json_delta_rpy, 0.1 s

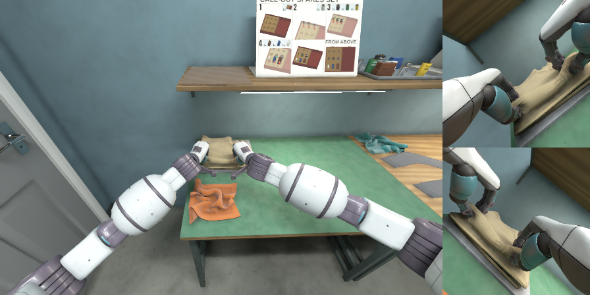R 857 -86 854, 50 1 -86, 83 26 49, 3, tips 24 47 153, 31 70 154, 6 72 155. L 862 88 854, 51 0 -86, -85 14 -50, 4, tips 22 -47 152, 30 -71 154, 6 -71 154. Base. Head 0 37. Camera 224 0 1402, 80 0 -60, 0 -100 0

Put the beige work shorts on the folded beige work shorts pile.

{"right": {"position": {"x": -0.2, "y": -0.2, "z": -0.4}, "rotation": {"roll": 0.0, "pitch": 0.2, "yaw": -0.2}, "grip": 0.00}, "left": {"position": {"x": 0.2, "y": 0.2, "z": -0.3}, "grip": 0.00}}
